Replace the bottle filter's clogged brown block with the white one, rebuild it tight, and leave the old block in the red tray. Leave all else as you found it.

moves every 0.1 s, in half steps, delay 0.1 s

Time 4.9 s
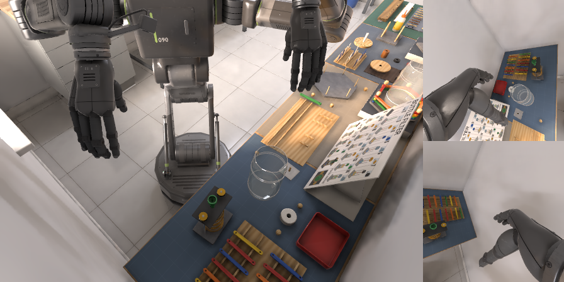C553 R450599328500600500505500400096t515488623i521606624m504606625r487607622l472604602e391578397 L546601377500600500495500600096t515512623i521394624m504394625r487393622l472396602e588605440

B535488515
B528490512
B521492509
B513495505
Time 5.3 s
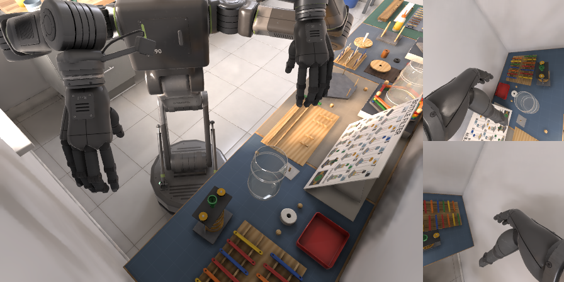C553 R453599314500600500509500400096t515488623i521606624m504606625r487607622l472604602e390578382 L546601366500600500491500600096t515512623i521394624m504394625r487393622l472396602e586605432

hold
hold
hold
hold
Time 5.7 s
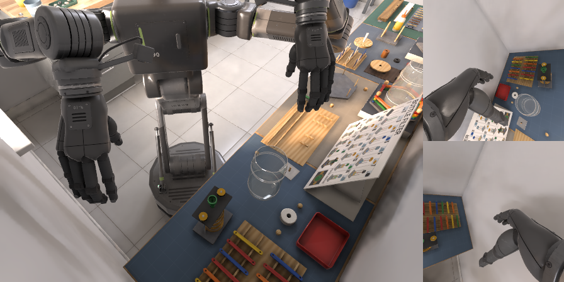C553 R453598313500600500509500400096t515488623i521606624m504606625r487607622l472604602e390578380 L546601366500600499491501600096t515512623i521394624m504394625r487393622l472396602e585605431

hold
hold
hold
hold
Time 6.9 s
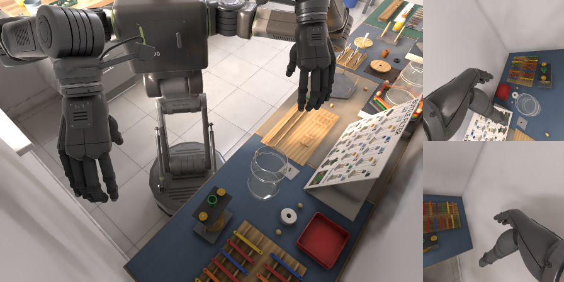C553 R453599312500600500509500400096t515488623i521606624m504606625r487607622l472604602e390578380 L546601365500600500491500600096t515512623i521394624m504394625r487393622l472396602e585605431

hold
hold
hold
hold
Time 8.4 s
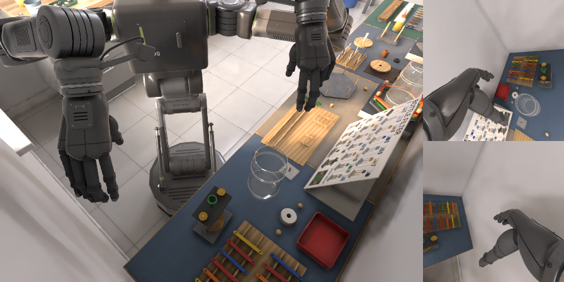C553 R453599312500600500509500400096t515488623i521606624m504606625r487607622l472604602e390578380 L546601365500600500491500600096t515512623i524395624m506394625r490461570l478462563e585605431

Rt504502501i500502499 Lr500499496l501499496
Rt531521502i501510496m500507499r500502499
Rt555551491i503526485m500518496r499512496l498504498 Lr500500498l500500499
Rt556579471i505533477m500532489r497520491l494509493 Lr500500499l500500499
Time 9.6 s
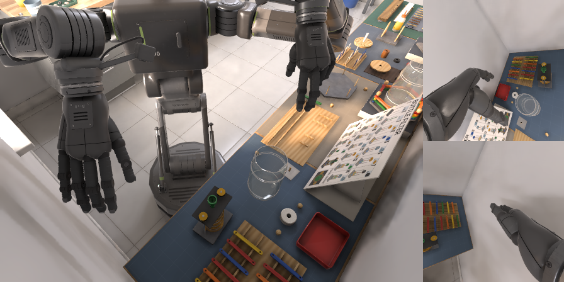C553 R453599312500600500509500400000t553593588i528626612m504579623r486593621l464601602e390578380 L546601365500600500491500600096t515512623i524395624m506394625r490460566l479461560e585605431

Rt480487507i501489506m501460445r504444438l514437457
Ri500491504l509474453
Rt496497500l503498476
Rt500497500m500501495r500501496
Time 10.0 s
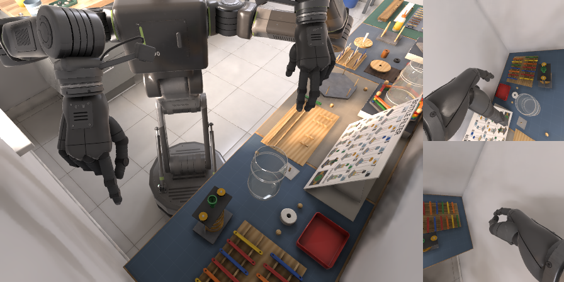C553 R453599312500600500509500400000t533580594i529612620m505539568r490537560l477537557e390578380 L546601365500600500491500600096t515512623i524395624m506394625r490460566l479461560e585605431

R498504506i500498501l501501497 Lt500495501i500508501m500505500
R505518514 Lt500490501i500514501m500511500
R510540525498498499500 L492502500t500489501i500514501m500512500
R519564538496496499500t499500500 L483510493t500487500i500511500m500512500e500496500
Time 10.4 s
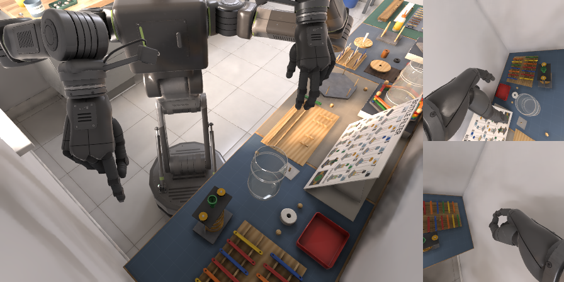C553 R454603314500600500510500400000t533578594i529610621m506541564r490538559l478538554e388580380 L545601365500600500491500600083t515503624i524407626m506403625r490460566l479461560e585605431

R522584548496494499500 L466522480t500488500i500511500m500512500e496492493
R527594553496494499500 L449536467t500487500i500511500m500512500
R527598553496494499500 L433550457t500486500i500511500m500512500
R529596553496494499500 L424558452i500505500m500507500
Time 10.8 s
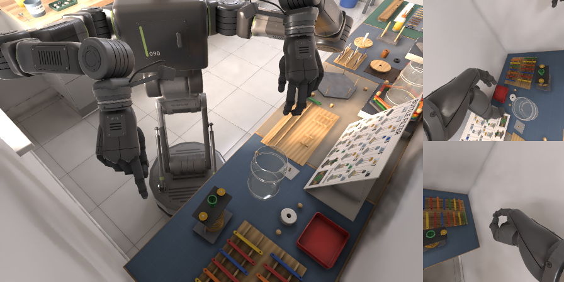C553 R460621324500600496514496401000t533578594i529610621m506541564r490538559l478538554e383587378 L537609359500600500491500600054t515488624i524421626m506418625r490460566l479461560e583605426

R529598553496494499500 L422560450t500497500i500504500m500505500
R530596556497494497500 L422560450t500498500m500504500
R530598558497494497500 L422560450t500492499i499507499m500505499r500500499l500500499
R528598557496494499500 L422560452t499500500i500501500m501501500
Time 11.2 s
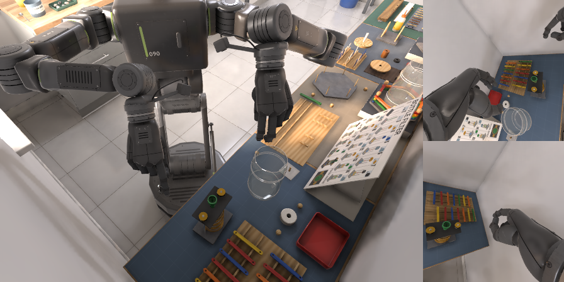C553 R466641334502600494517493402000t533578594i529610621m506541564r490538559l478538554e382596376 L522621348500600500491500600042t515482624i524425626m506424625r490460566l479461560e575610414

R528596555496494499500 L422558452t499500500i500499500m501500500
R529596553494494498500 L422560450t500503500
R529598553494494498500 L424558450r500500501l500500501e445518450
R528598555496494499500 L426558453
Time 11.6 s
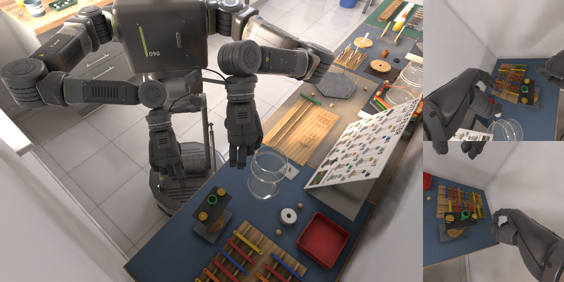C553 R473661345503599490521490403000t533578594i529610621m506541564r490538559l478538554e387606374 L506634338500600500491500600043t515482624i524425626m507424625r490460566l479461559e565614404

R528596555496494499500 L436546460
R528596555496494499500 L452534472
R529598553494496498500 L471520484
R529596553494496498500
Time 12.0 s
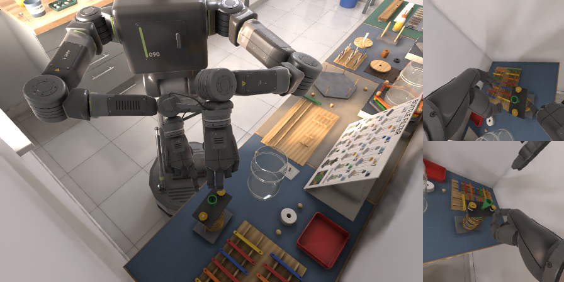C553 R478681355504599487525487404000t533578594i529610621m506541564r490538559l478538554e394618374 L496642331500600500491500600043t515482624i524424626m507424625r490460566l479461560e557617398

R530598556494494498500
R531596554496494499500
R529590539496494499500
R529576508 L498498501
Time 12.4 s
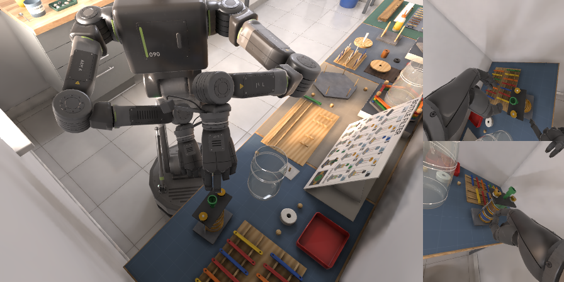C553 R485701365505599484529484406000t533578594i529610621m506541564r490538559l478538554e403631376 L496642331500600500491500600043t515482624i524424626m507424625r490460566l479461560e557618398

R526558480498498499500
R520532466
R510512472
R504502485
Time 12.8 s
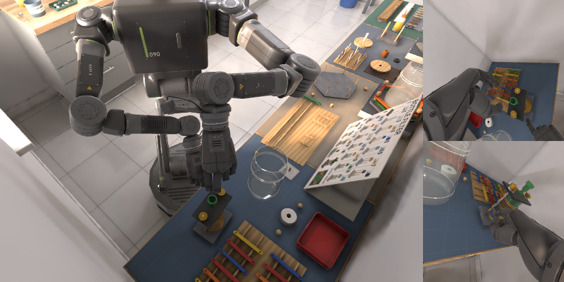C553 R489709360505599484529483406000t533578594i529610621m506541564r490538559l478538554e407635377 L496642331500600500491500600043t515482624i524424626m507424625r490460566l479461560e557618398

hold
hold
hold
hold
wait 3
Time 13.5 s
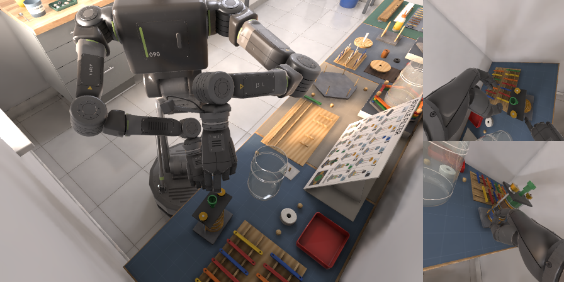C553 R490709359505599484529483406000t533578594i529610621m506541564r490538559l478538554e407635377 L496642331500600500491500600043t515482624i524424626m507424625r490460566l479461560e557618398

hold
R495496503 L497496503
L495494503
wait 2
L497498503
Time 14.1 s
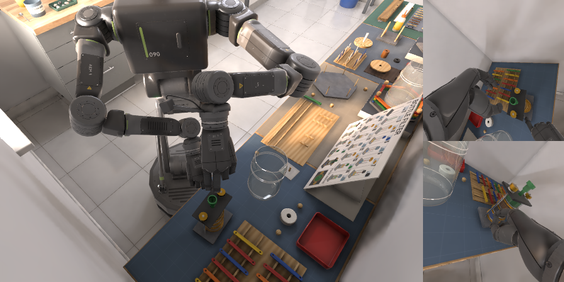C553 R489709359505599484529483406000t533578594i529610621m506541564r490538559l478538554e407635377 L496642331500600500491500600043t515482624i524424626m507424625r490460566l479461560e556617398

hold
L499500504500504500500
L498504501501514498500
L498510501500524500500
L497514503500532500500
L497518503500538500500
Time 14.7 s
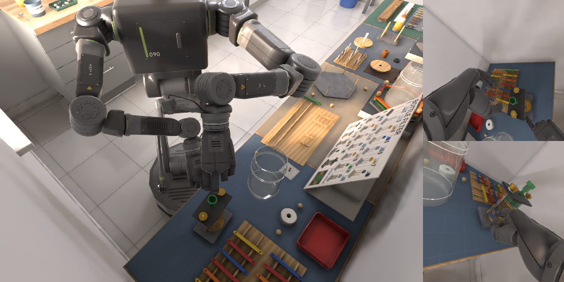C553 R489709359505599484529483406000t533578594i529610621m506541564r490538559l478538554e407635377 L496644331500600500505500600043t515482624i524424626m507424625r490460566l479461560e559619399

L497518503500540500500
L497518503500540500500
L495518503500540500500
L495518503500540500500e511508511
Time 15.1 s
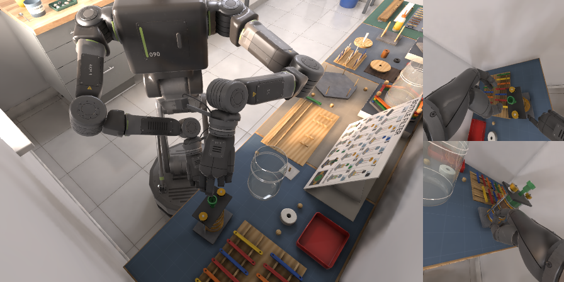C553 R489709359505599484529483406000t533578594i529610621m506541564r490538559l478538554e407635377 L496647331500600500529500596043t515482624i524424626m507424625r490460566l479461560e562622402

L495518503500540500500
L497518503500540500500
L498520501500540500500
L498518501500540500500
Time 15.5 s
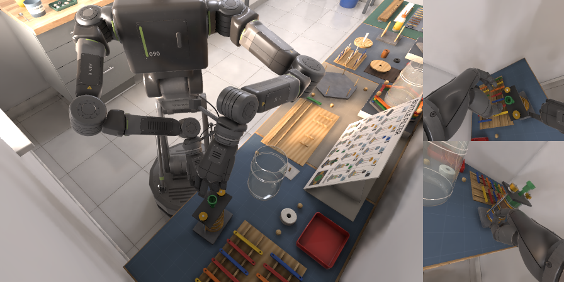C553 R489709359505599484529483406000t533578594i529610621m506541564r490538559l478538554e407635377 L495652331500600500555500584043t515482624i524424626m507424625r490460566l479461560e563624404

L497518503500540500500
L495518503500542500500
L495518503500542500500
L495518503500540500500
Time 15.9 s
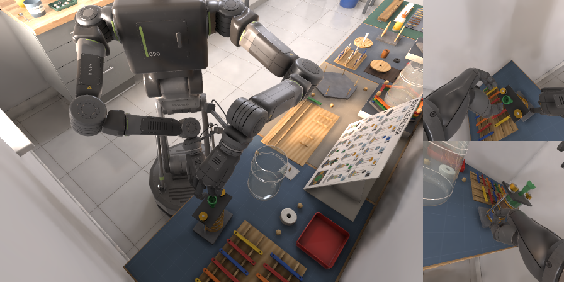C553 R489709359505599484529483406000t533578594i529610621m506541564r490538559l478538554e407635377 L495656331500600500576500565043t515482624i524424626m507424625r490460566l479461560e562627403

L497518503500540500500
L497516503500538500500
L497514503500534500500
L496510501500524500500
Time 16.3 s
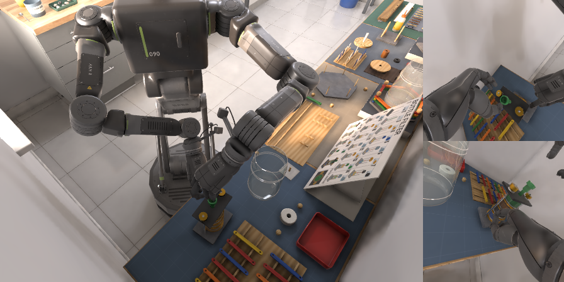C553 R489709359505599484529483406000t533578594i529610621m506541564r490538559l478538554e407635377 L495660332500600500590500543043t515482624i524424626m507424625r490460566l479461560e559629402

L498504501500514500500
hold
hold
hold
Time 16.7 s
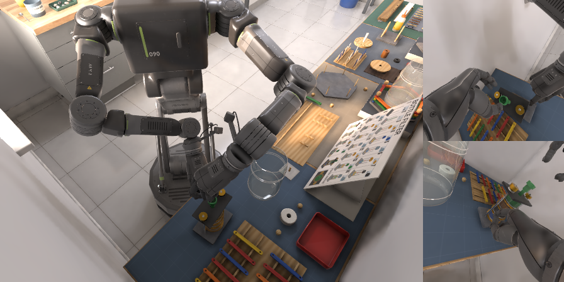C553 R489709359505599484529483406000t533578594i529610621m506541564r490538559l478538554e407635377 L495661331500600500594500534043t515482624i524424626m507424625r490460566l479461560e558629401

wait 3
R498508501
R495518503
R495526503
R498528501
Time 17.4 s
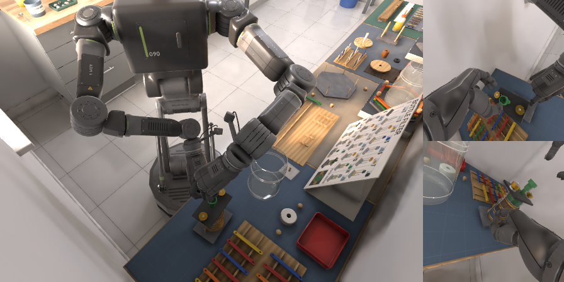C553 R489712359505599484529483406000t533578594i529610621m506541564r490538559l478538554e407637378 L495661331500600500594500535043t515482624i524424626m507424625r490460566l479461560e558629401

R498526501
R498520501
R498516501
R499514502
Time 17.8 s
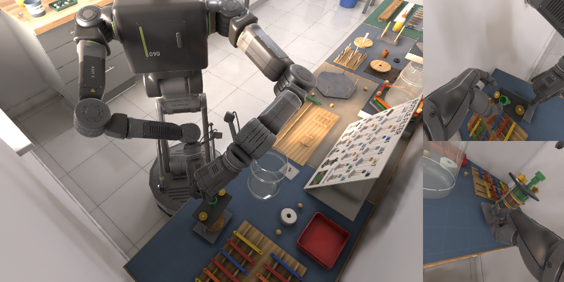C553 R489717359505599484529483406000t533578594i529610621m506541564r490538559l478538554e408640379 L495661331500600500594500535043t515482624i524424626m507424625r490460566l479461560e558629401

R498514501
R498512501
R498506501e504498499
hold
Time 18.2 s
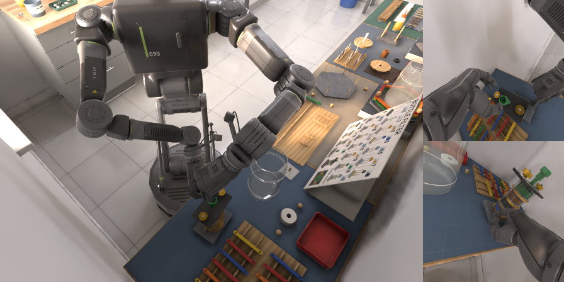C553 R489720359505599484529483406000t533578594i529610621m506541564r490538559l478538554e409641380 L495661331500600500594500535043t515482624i524424626m507424625r490460566l479461560e558629401

hold
hold
hold
R498502501
R498506501
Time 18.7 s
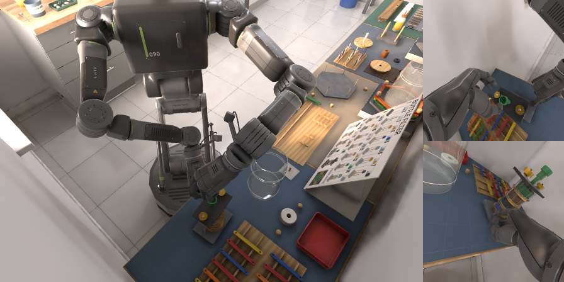C553 R489720359505599484529483406000t533578594i529610621m506541564r490538559l478538554e409641380 L495661331500600500594500535043t515482624i524424626m507424625r490460566l479461560e558629401

R499506502
Re504496499
hold
hold
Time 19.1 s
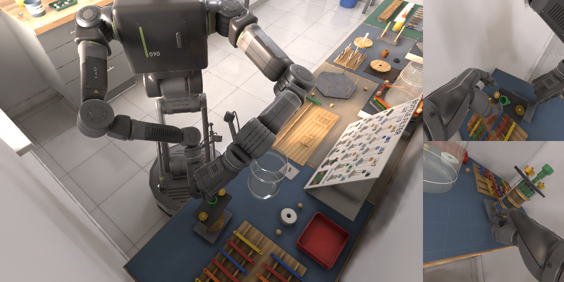C553 R489721359505598483529482406000t533578594i528611621m506541564r490538559l478538554e410640380 L495661332500600500594500535043t515482624i524424626m507424625r490460566l479461560e558629401

R498500501
hold
Ri501499501
Ri501498501
hold
R498504501
R498510501
R498512501e506496500
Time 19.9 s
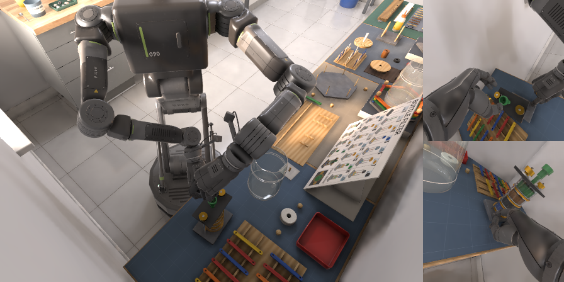C553 R489721359506598483529482406000t533578594i529611621m506541564r490538559l478538554e410641380 L495661332500600500594500535043t515482624i524424626m507424625r490460566l479461560e558629401

Re506496500
hold
Ri500496501
hold
hold
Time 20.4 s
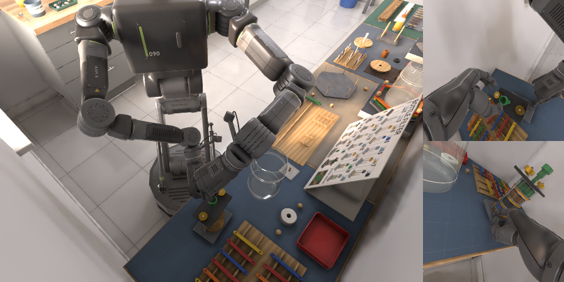C553 R489721359506598482529481406000t533578594i529611621m506541564r490538559l478538554e410640380 L495661332500600500594500535043t515482624i524424626m507424625r490460566l479461560e557629401

Ri500496502
Ri500495502
hold
L499500502
L500512500
Ri501495502 L503528497
L504542495
L504550495e500516506
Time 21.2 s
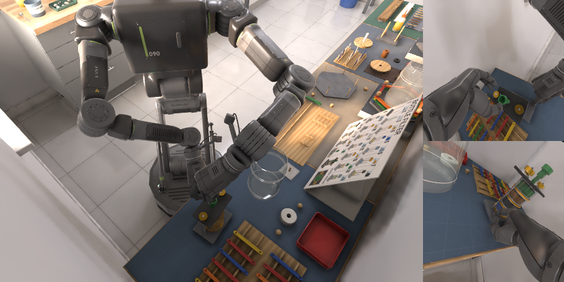C553 R489721359506598482529481406000t533578594i529610621m506541564r490538559l478538554e410640380 L495665331500600500594500535043t515482624i524424626m507424625r490460566l479461560e557631401

L503548497
Ri500495503 L502542499
L500534500
R497508503 L498528501
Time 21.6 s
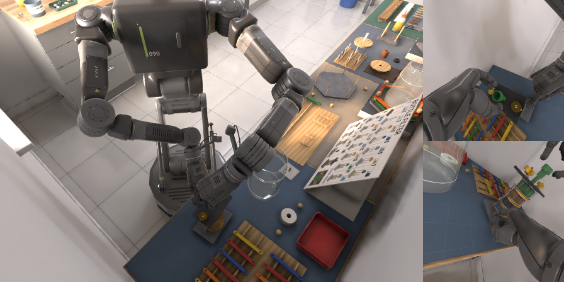C553 R489721359506598482529480406000t533578594i529610622m506541564r490538559l478538554e410640380 L496674330500600500594500535043t515482624i524424626m507424625r490460566l479461560e557635402

L498516501
Ri500493502
hold
hold
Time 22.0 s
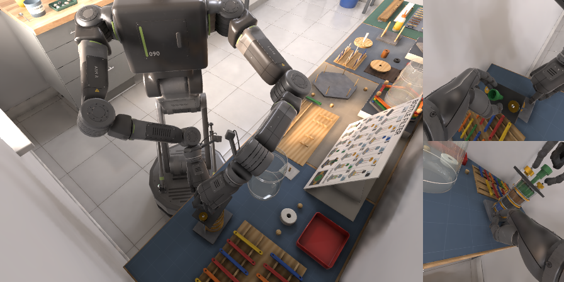C553 R489721359507598481529480406000t533578594i529610622m506541564r490538559l478538554e410640380 L496677330500600500594500535043t515482624i524424626m507424625r490460566l479461560e557636402

Ri501495501
Ri501497501
Ri501496501 L500498500
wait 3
Ri500495502 Lt500495500i500506500m500505500
Lt500489500i500512500m500511500
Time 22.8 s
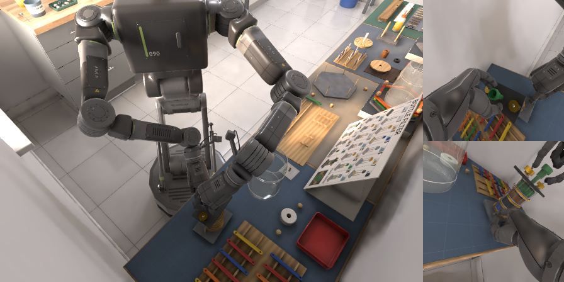C553 R489721359506598482529480406000t533578594i529610621m506541564r490538559l478538554e410640380 L496677330500600500594500535043t515482624i524424626m507424625r490460566l479461560e557636402

Lt500489500i500513500m500512500
Lt500490500m500511500
Lt500493500i500506500m500505500
Lt500499499i500502499m499501499r500500499
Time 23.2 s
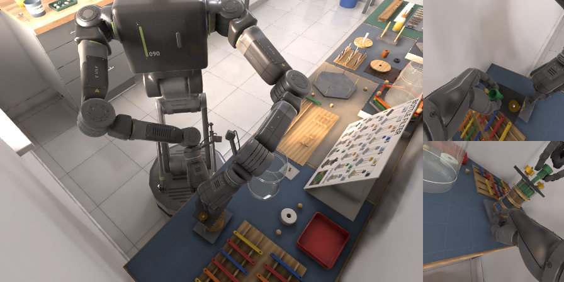C553 R489721359506598482529480406000t533578594i529610621m506541564r490538559l478538554e410640380 L496677330500600500594500535019t515472624i524437626m507437625r490460566l479461560e557636402

Lt501490497i499507498m499504498r500500498l500500498
Lt502481493i498511496m499509496r500500497l501500497
Ri500494502 L498496499t503478492i498511496m500510496r500500497
Lt503477492i498512496m500510496r500500497l501499497
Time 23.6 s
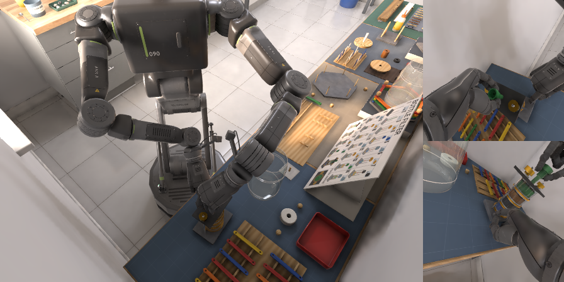C553 R489721359506598482529480406000t533578594i529610621m506541564r490538559l478538554e410640380 L496678330500600500594500535013t515469623i524440625m506440624r490460564l479461558e557636402

Li498512496r500500497
L498490501498498499500r500500497l500500498
L498486501r500500497l500500498
L498480501500500500500r500500497l500500498
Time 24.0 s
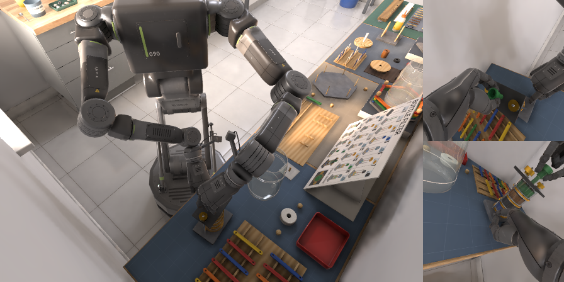C553 R489721359506598481529480406000t533578594i529610621m506541564r490538559l478538554e410640380 L496678330500600500594500535012t515468623i524441625m506441624r491460561l479460555e557636403

L498474501
L496470499r500499498l500499498
L499484502
L499484502
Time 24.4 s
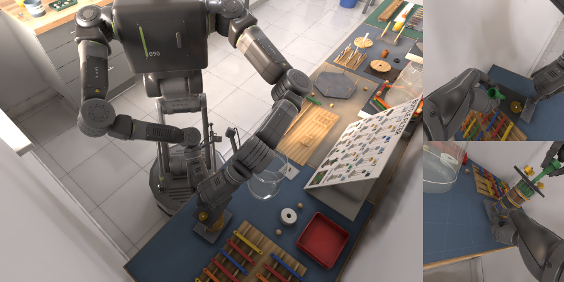C553 R489721359506598482529481406000t533578594i529610621m506541564r490538559l478538554e410640380 L496673330500600500594501535011t515467623i524441625m506441624r491460558l479459553e557634402

L499476502r499499499l500499498
L499468502
Ri500493503 L499466502
L499470504r500499499
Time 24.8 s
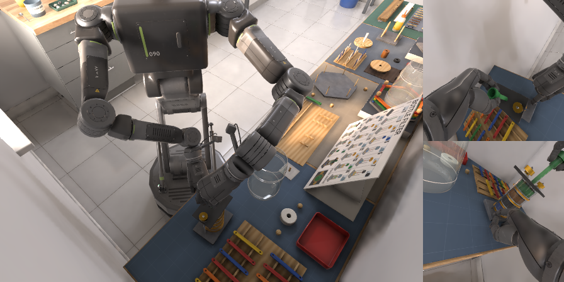C553 R489721359506598482529481406000t533578594i529611621m506541564r490538559l478538554e410640380 L496668330500600500594500535011t515467623i524441625m506441624r490459557l478458551e557632401

Ri499493503 L497480503
hold
hold
hold
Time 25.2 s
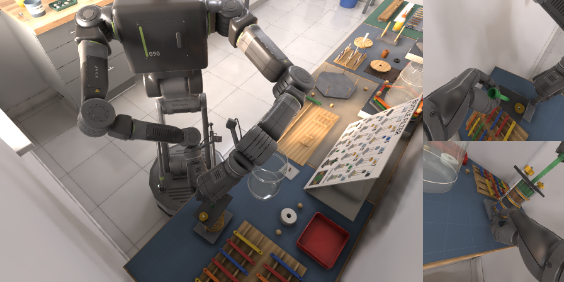C553 R489721359506598482529481406000t533578594i529611621m506541564r490538559l478538554e410640380 L496666330500600500594500535011t515467623i524441625m506441624r490458556l478458551e557631401

hold
R495498503
R497486503
R505472505
R516462509i499495501
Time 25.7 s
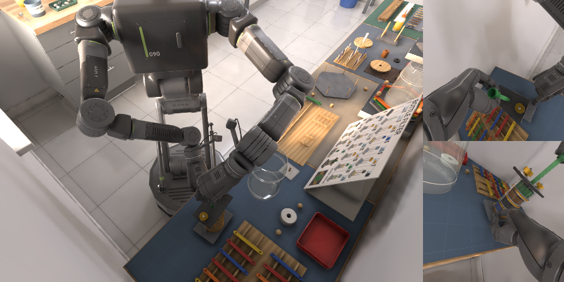C553 R490719359506598483529482406000t533578594i529605623m506541564r490538559l478538554e410638379 L496666330500600500594500535011t515467623i524441625m506441624r490458556l478458551e557631401

R539462515i500502499e527492501
R558468522500498500500i500505498e536520514
R570472525i500506498e541540524
R566476524e540542528 Li497513495m499507497r500499500
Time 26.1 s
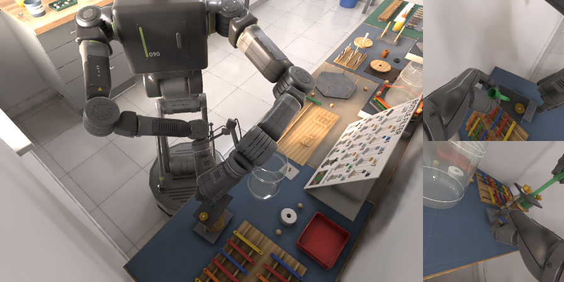C553 R500713363505599484530483406000t533578594i528608622m506541564r490538559l478538554e417641381 L496665330500600500594500535011t515467623i524441625m506441624r490458556l478458551e557631401

R551482518e534536526
R532486513e524524519 L498498501
R513492506e512512509
R503496503
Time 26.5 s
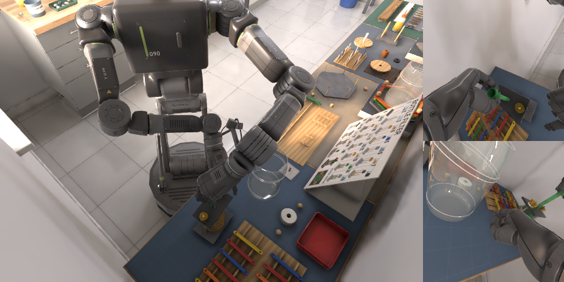C553 R508710365505599484530483406000t533578594i528610621m506541564r490538559l478538554e422646385 L496666330500600500594500535011t515467623i523441625m505442624r490457556l478458551e557631401

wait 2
Rt500498502
Rt499484517i499499501m500498512r500500501
Rt494457530i497498502m499510540r500500502l500500501 Lt501480492m501506498
Rt489431529i496496503m500541557r500500503l500500503
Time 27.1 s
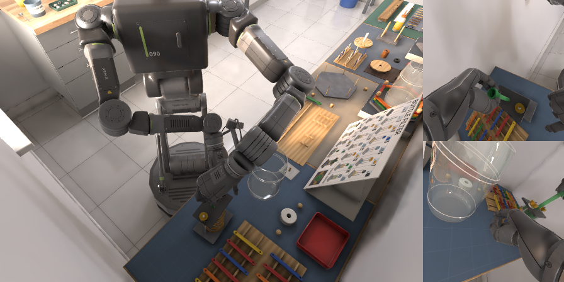C553 R508710365505598484530483406000t532571604i528610622m506539571r490538559l478538554e422646385 L496666330500600500594500535011t515467623i523441625m505441624r490457556l478458551e557631401

Rt485426514m500564547r500502506l501500503
Rt487446500m501550523l501501504
Rm502531503
Rm501513499l500501502
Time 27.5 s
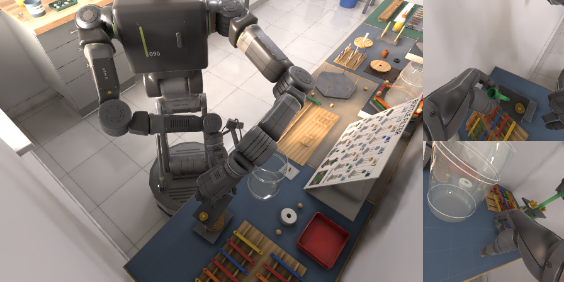C553 R508710365506598484530483406093t517493625i524605625m506596626r490540565l479538558e422646385 L496666330500600500594500535011t514467623i523441625m506441624r490457556l478458551e557631401

Rr500500501
hold
R498492501499504496500t500510501i500494501m500492500 L498498501501506498500
R496480501499510487500t500515501i500488501m500488500e495494495 L498498501501518498500
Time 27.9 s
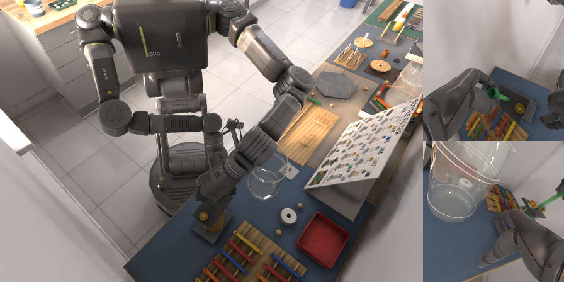C553 R508710365506598483530483406096t515488623i524605625m506606625r490540566l478539559e421646385 L496666330500600500594500535011t514467623i523441625m506441624r490457556l478458551e557631401

R495468503499516479500t500515501i500489500m500488500e493482488 L498496501501532498500
R493458502499522473500t500513500m500488500e492470483 L498496501500548500500
R493456502498524468500t500513500i500494499m500488500e496464482 L498496501500556500500
R493454502499524466500t500514500i500489500m500488500e498460483 L497498503501560498500
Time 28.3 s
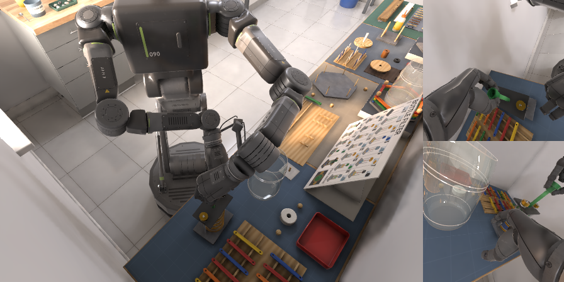C553 R508704365518597481515478404070t515506624i524592625m506590625r490540566l478539559e420641382 L496665330500600500599500510011t514467623i523441625m506441624r490457556l478458551e551630397

R495454503498524468500t500513500i500488500m500488500e500462485 L497498503501560498500
R495452503498524468500t500510500i500488500m500488500e503464488 L497496503501560498500
R495452505498524468500t500508500i500488500m500488500e505468491 L498496501501562498500
R495454505498524468500t500502500i500497500m500498500e506472493 L498498501501560498500
